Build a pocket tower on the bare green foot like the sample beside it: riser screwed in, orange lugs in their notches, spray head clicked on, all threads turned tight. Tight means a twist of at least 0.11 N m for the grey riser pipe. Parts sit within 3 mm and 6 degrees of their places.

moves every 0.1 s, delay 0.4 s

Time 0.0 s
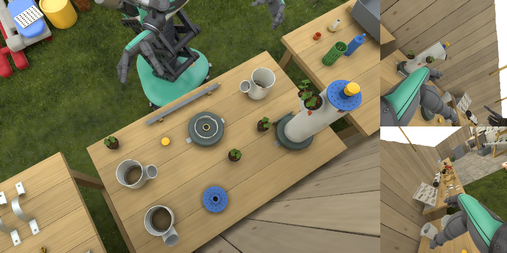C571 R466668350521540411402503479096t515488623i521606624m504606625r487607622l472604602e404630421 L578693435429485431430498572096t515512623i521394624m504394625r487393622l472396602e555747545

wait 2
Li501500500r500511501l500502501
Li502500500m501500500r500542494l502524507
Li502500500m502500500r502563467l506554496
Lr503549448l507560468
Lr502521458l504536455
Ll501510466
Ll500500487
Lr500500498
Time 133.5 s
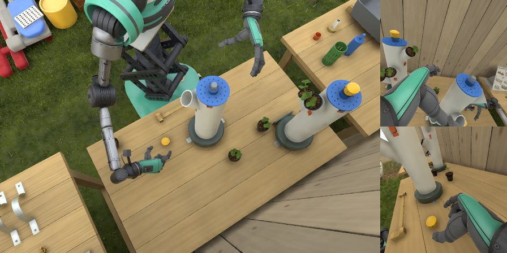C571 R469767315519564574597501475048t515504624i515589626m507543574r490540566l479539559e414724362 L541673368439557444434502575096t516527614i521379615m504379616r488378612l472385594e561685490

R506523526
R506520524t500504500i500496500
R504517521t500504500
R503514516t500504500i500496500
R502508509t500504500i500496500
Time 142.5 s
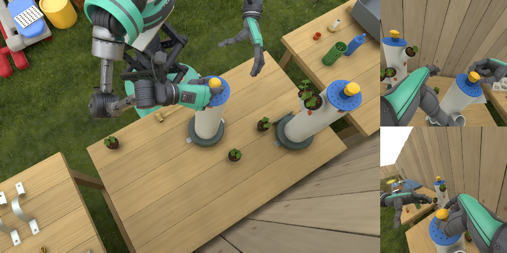C571 R520668344547562563586483452013t521534622i513578624m507545563r490543556l478542551e424708343 L540673368439557444434502575096t515527615i521380616m504384617r488380613l472384594e561685490

Lr501508477l503519462
Lm501502493r501501494l500501484
Lr500500498l501500498
Rt502537479i512443474 Lt500499500r500500498l501500498
Lm500500499r500500498
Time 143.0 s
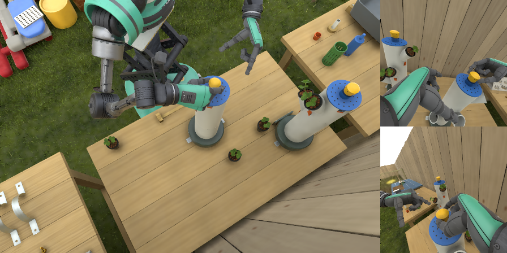C571 R520668344547562563586483452013t521534622i513578624m507545563r490543556l478542551e424708343 L540673368439557444434502575074t516514623i515394624m506455580r490459572l478462570e561685490

Lr500500498
Lr500500498l500500499
hold
hold
hold
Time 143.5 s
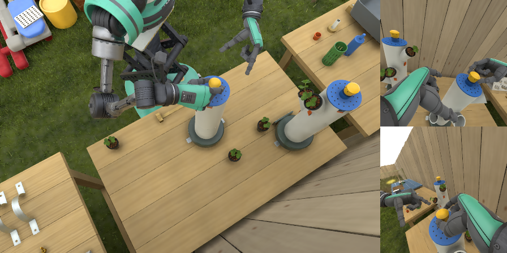C571 R520668344547562563586483452013t521534622i513578624m507545563r490543556l478542551e424708343 L540673368439557444434502575072t515512623i515394623m506456575r490460568l479461561e561685490

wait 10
R501499501t501520492i505468493 L498494510t500492502i500509502
Rt499500500i500499500 L495488520t500486503i500515504m500500498r500500498l500499498
Rt499500500i500502500 L492481531t500492502i500508502m500500499r500500499l500500499
Rt500501499i500503499 L489477538t499500500i500499500
Rt500500499i500502500 L488475540t500503499m500500501r500500501l500500501
R500499500t500499500i500502500 L489477537t500502499i500497499e501489527
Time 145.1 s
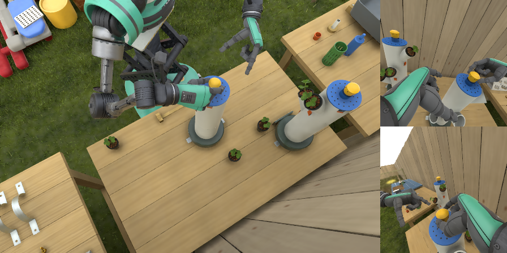C571 R520668343547562563586482452013t522533622i513578625m507545563r490543556l478542551e424708343 L540672369439557444434502575069t515510623i515397624m506456575r490460567l479461560e561685491

R497491495t498486501i501509500m500499504r500498503l501498502 L492482528
R493483490t495475502i501511501m500498507r500499503l500499502 L494487520
R489477486t495481502i501507501m500499508r500498506l500499504 L497493510
R487475483i501500500m500500506r500500504l500499503
R485475476i501496500m499501504r500500503l501498505
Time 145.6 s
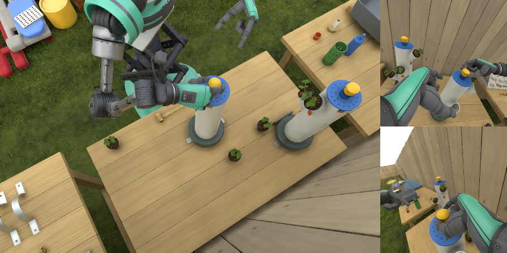C571 R520668344547562563586482453019t521529622i513582625m507545563r490543556l478542551e425707343 L535661388440557444433503574060t515504624i515402626m506456574r490460566l478461559e562681506

R482479471t499500500i500496500r500500502l501499504
R480488467i500497500r500500502l501499503
R480497467m500500501r500500502
R485501472r500500502
R490501481i500499500l500500501
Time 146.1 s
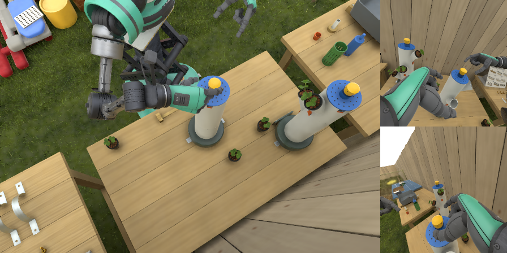C571 R514658336547562563586482453043t516508625i515589625m506543573r490541562l478540556e425700339 L534658392440557444433503575060t515504624i515402625m506456574r490460566l478461560e562680507

R495501490r500499501
L500500501
hold
hold
hold
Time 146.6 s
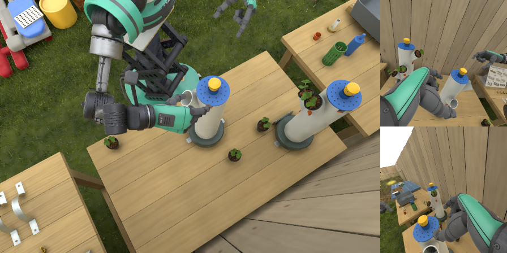C571 R506655321547562563586482453042t515508625i515586625m506544574r490541565l479539559e423696337 L534658392440557444434502575060t515504624i515402625m506456574r490460566l478461560e562680507

B500501495
B499502487
B497504476
B496506467
B495508458
B494509449
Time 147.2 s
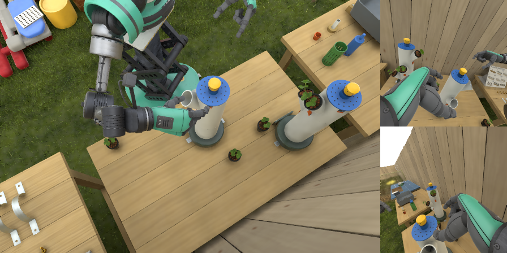C571 R505655320547562563586482452042t515508625i515585625m506544574r490540566l478539560e423696337 L534658392439557444434502575060t515504624i515402625m506456574r490460566l478461560e562680507

B493510441
B493512434
B493513428
B492514422
B492514418
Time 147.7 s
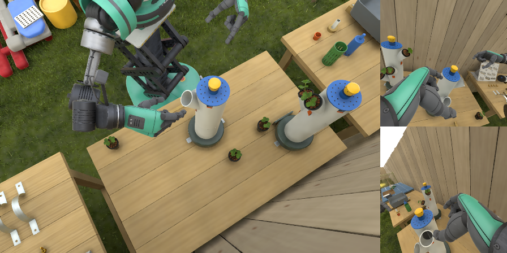C571 R484655319556562555578482440042t515508625i515585625m506544574r490540566l478539560e403696349 L523658385432557454445502584060t515504624i515402625m506456574r490460566l478461560e569680493

B491515416
B491515414
B491516414
B491516414
B491515416
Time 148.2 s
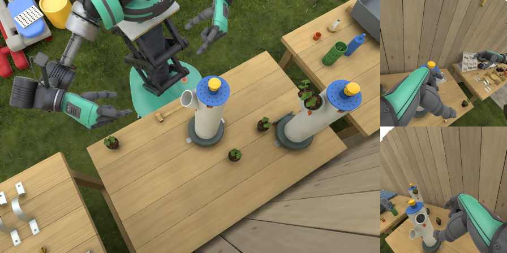C571 R447655323569562538559482422042t515508625i515585625m506544574r490540566l478539560e376696375 L502658377422557474470502595060t515504624i515402625m506456574r490460566l478461560e575680468

B492514419
B492513423
B492513428
B493512435
B494510443
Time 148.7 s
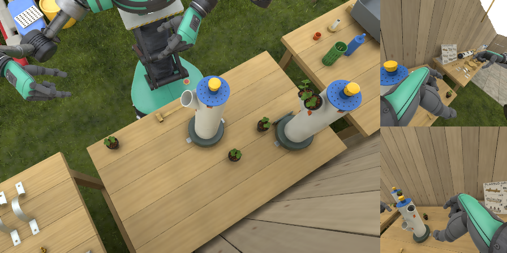C571 R411655339577562518536482408042t515508625i515585625m506544574r490540566l478539560e358696404 L478658375418557496497502600060t515504624i515402625m506456574r490460566l478461560e574680446

B495508450
B495507459
B496506468
B498504478
B499502488
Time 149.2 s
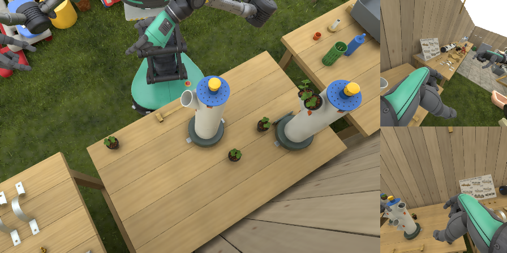C571 R383655360579562499512482402042t515508625i515585625m506544574r490540566l478539560e348696436 L457658379419557516521503598060t515504624i515402625m506456574r490460566l478461560e567680424

hold
hold
hold
hold
hold
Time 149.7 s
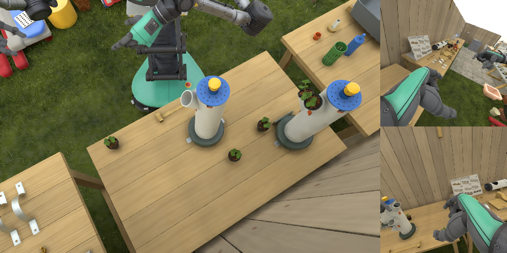C571 R373655371578562490502482402042t515508625i515585625m506544574r490540566l478539560e347696451 L449658382421557525532503595060t515504624i515402625m506456574r490460566l478461560e563680415

hold
hold
L502512496500498500500
L504526492500496500500
L507541488500494501500
L508549485500492501500
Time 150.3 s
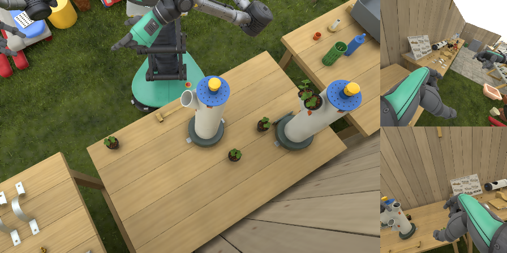C571 R373655371578562491502482402042t515508625i515585625m506544574r490540566l478539560e347696450 L449658382421557525531502595060t515504624i515402625m506456574r490460566l478461560e563680415

L510555483501491501500
L510555484500491501500
L511556485500491500500
L511556486500490500500e508520520
L512556488500489500500
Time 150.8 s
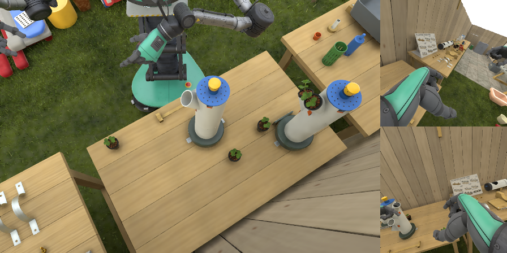C571 R373655371578562491502482402042t515508625i515585625m506544574r490540566l478539560e347696450 L452676376419556517522503597060t515504624i515402625m506456574r490460566l478461560e567687420

L514556490500488501500
L516556492500488501500
L517556493500487500500
L519555496500486500500
L521554499500484500500
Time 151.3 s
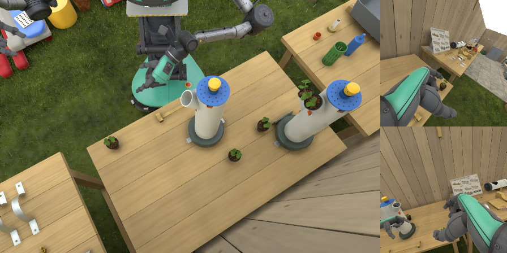C571 R373655371578562491502482402042t515508625i515585625m506544574r490540566l478539560e347696450 L457704368417555503505503600060t515504624i515402625m506456574r490460566l478461560e571699431

L523553505500483500500e495528538
L525551509499481499500e493527542
L528546515499480499500e492526547
L530541520500479499500
L532534524500479499500
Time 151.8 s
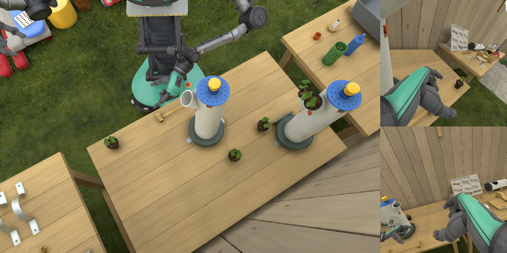C571 R373655371578562491502482402042t515508625i515585625m506544574r490540566l478539560e347696450 L467733364418554483481502598060t515504624i515402625m506456574r490460566l478461560e571713445

L533527525500479500500
L535521522500479499500
L536517517500479499500e492502535
L538512511501479499500
L539510507501479499500
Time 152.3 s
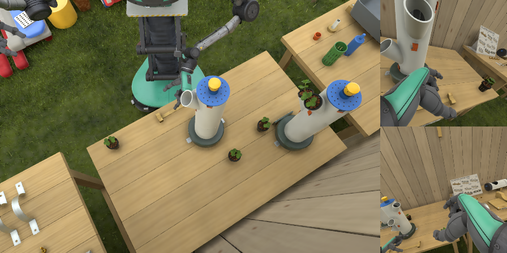C571 R373655371578562491502482402042t515508625i515585625m506544574r490540566l478539560e346696450 L485755374430555454446502584060t515504624i515402625m506456574r490460566l478461560e567725475

L541507503501479499500
L541506501501479499500e492503513
L542503498501478500500e492504507
L543502495501478500500e491505504
L543500493501479500500e490506501
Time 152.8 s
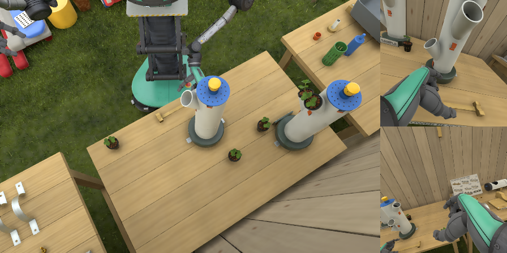C571 R373655371578562491502482402042t515508625i515585625m506544574r490540566l478539560e347696450 L503762379449556435422502562060t515504624i515402625m506456574r490460566l478461560e565725487

L543500491501479499500e490508497
L544498490501479499500e490509493
L544497488502479500500e489509490
L545496487502479500500e489510486
L545495485502480500500e489510482
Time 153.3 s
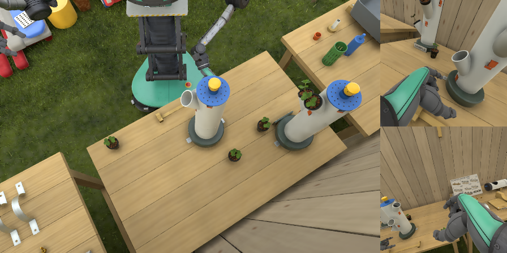C571 R373655371578562491502482402042t515508625i515585625m506544574r490540566l478539560e347696450 L528764376479557421404501527060t515504624i515402625m506456574r490460566l478461560e560728491

L545495484501480500500e489510478
L546494483501479500500e489509474
L546494483502479500500e490508470
L546493482502479501500e491506466
L545492481502480501500
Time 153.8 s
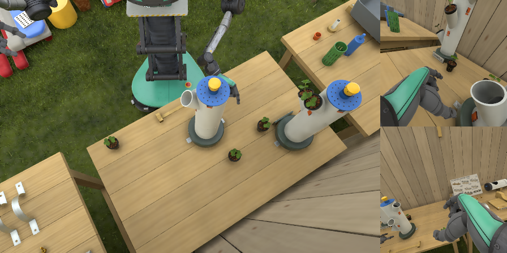C571 R373655371578562491502482402042t515508625i515585625m506544574r490540566l478539560e347696450 L550762370505560420400500494060t515504624i515402625m506456574r490460566l478461560e556731486

L542492482501482500500
L532494487501486500500
L522496491501490500500
L512498496500494500500
L505499498
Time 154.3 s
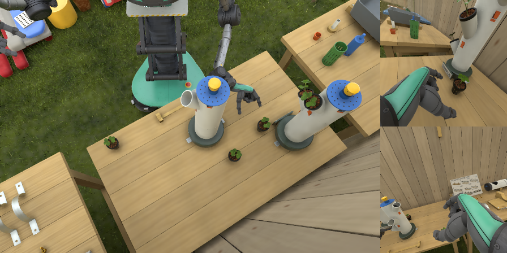C571 R373655371578562491502482402042t515508625i515585625m506544574r490540566l478539560e347696450 L574759361532562428409499460060t515504624i515402625m506456574r490460566l478461560e551735470

hold
L500499500
hold
hold
L504507489t500494500i500505500
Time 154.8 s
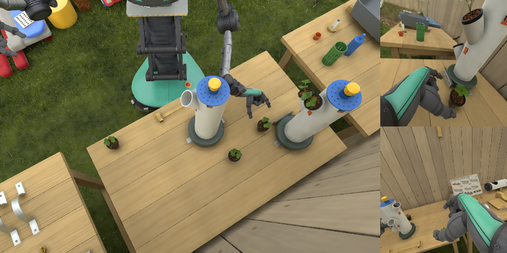C571 R373655371578562491502482402042t515508625i515585625m506544574r490540566l478539560e347696450 L583758358540562433414499448060t515504624i515402625m506456574r490460566l478461560e549734461

L508515478500501501500
L510520474t500494500i500505500
L510519477t500494500i500505500e499493477
L510516481t500494500i500505500
L509512486t500495500i500505500
L504508493t500495500i500505500
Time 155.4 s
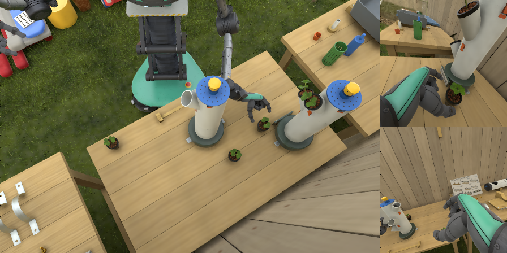C571 R373655371578562491502482402042t515508625i515585625m506544574r490540566l478539560e347696450 L585762352539563433414499449053t515499624i515407625m506456574r490460566l478461560e548734457

L501502497t500495500i500505500
L500500500t500496500i500505500
Lt500496500i500505500
Lt500497500i500505500
Lt500497500i500505500
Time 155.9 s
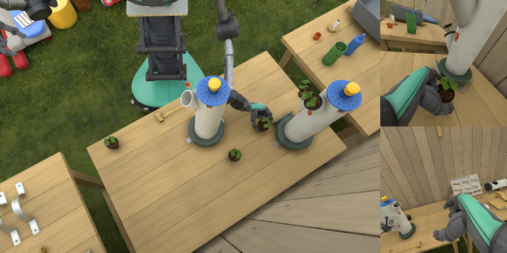C571 R373655371578562491502482402042t515508625i515585625m506544574r490540566l478539560e347696450 L588768344539563433414499449039t515490624i515415625m506456574r490460566l478461560e547731448

Lt500498500i500503500
Lt500492499i500508499m500500498r500500498l501500498
Lt500486498i501513498m500500497r500500497
Li502514498m500500497r500500497l501500497
Lt501484498i502515498m500500497r500500497
Li501515498m500500497r500500497l501500498
L500497500m500500497r500500497l500500498
L500486500m500500497r500500497l500500498
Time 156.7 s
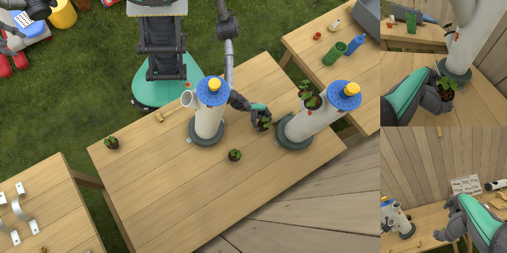C571 R373655371578562491502482402042t515508625i515585625m506544574r490540566l478539560e347696450 L588768344539563433414499449033t515487624i515421625m506456572r490460565l479461558e547731448

L499473501500502500500
L496461503499506498500m500500497r500499497l500499498
L493456506498511497500
L491461508496515495500m500500497l500499498e523499530
L490468509495518495500m500499498r500499498
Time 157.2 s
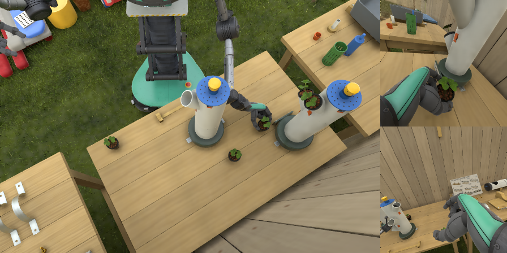C571 R373655371578562491502482402042t515508625i515585625m506544574r490540566l478539560e347696450 L588767344539563433414499449033t515486624i515421625m506456568r490460560l479461554e547731448

L489473509495520495500
L489472509494520495500
L488474509494520495500r499498499l500499499
L488474509494519496500
L488476509493519497500e524481531
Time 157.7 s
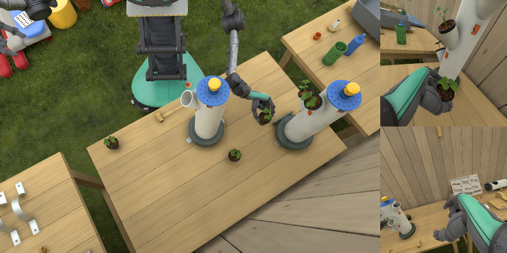C571 R373655371578562491502482402042t515508625i515585625m506544574r490540566l478539560e347696450 L584747347528558423406502467033t515486624i515421625m506456564r490459557l478459552e556731460

L488478510493519497500
L487480510493519497500
L486482510492519497500
L486484511491519498500
L485486512491519498500e506484527
